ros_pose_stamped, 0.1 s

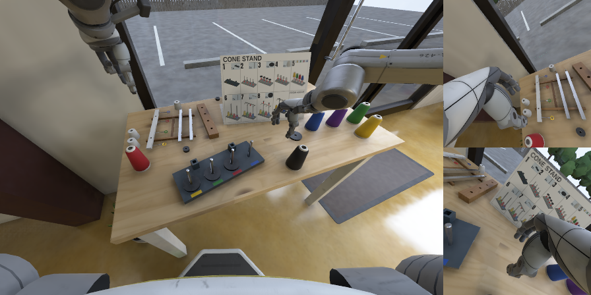R 562 -237 106, 0 0 -100, 97 26 0, 63, tips 12 11 134, 25 90 135, 7 90 135, -11 44 71. L 558 253 285, 0 0 -100, -81 -58 0, 60, tips 12 -13 134, 26 -89 136, 7 -89 135, -11 -43 71. Base. Camera 134 -1 476, 67 -1 -74, -2 -100 0
right_pose: {position: {x: 0.5617, y: -0.2369, z: 0.1059}, orientation: {x: 0.610, y: 0.792, z: 0.003, w: 0.000}}
right_gripper: {position: 0.0628}
right_thumb: {thumb_x: 0.0121, thumb_y: 0.0112, thumb_z: 0.1338}
right_index: {index_x: 0.0254, index_y: 0.0900, index_z: 0.1350}
right_middle: {middle_x: 0.0068, middle_y: 0.0904, middle_z: 0.1352}
right_ring: {ring_x: -0.0107, ring_y: 0.0435, ring_z: 0.0711}
left_pose: {position: {x: 0.5580, y: 0.2532, z: 0.2854}, orientation: {x: -0.890, y: 0.457, z: 0.000, w: 0.001}}
left_gripper: {position: 0.0605}
left_thumb: {thumb_x: 0.0123, thumb_y: -0.0125, thumb_z: 0.1341}
left_index: {index_x: 0.0259, index_y: -0.0895, index_z: 0.1356}
left_middle: {middle_x: 0.0070, middle_y: -0.0889, middle_z: 0.1353}
left_ring: {ring_x: -0.0106, ring_y: -0.0434, ring_z: 0.0709}
base: {forward: 0.0000, left: 0.0000, turn_left: 0.000}

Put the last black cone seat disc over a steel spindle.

right_pose: {position: {x: 0.5882, y: -0.2842, z: 0.0992}, orientation: {x: 0.631, y: 0.776, z: 0.004, w: 0.002}}
right_gripper: {position: 0.0629}
right_thumb: {thumb_x: 0.0117, thumb_y: 0.0108, thumb_z: 0.1338}
right_index: {index_x: 0.0255, index_y: 0.0899, index_z: 0.1348}
right_ring: {ring_x: -0.0107, ring_y: 0.0436, ring_z: 0.0710}
left_pose: {position: {x: 0.5579, y: 0.2530, z: 0.2855}, orientation: {x: -0.890, y: 0.456, z: 0.000, w: 0.000}}
left_thumb: {thumb_x: 0.0119, thumb_y: -0.0122, thumb_z: 0.1341}
left_index: {index_x: 0.0259, index_y: -0.0892, index_z: 0.1356}
left_middle: {middle_x: 0.0070, middle_y: -0.0890, middle_z: 0.1353}
left_ring: {ring_x: -0.0106, ring_y: -0.0437, ring_z: 0.0704}
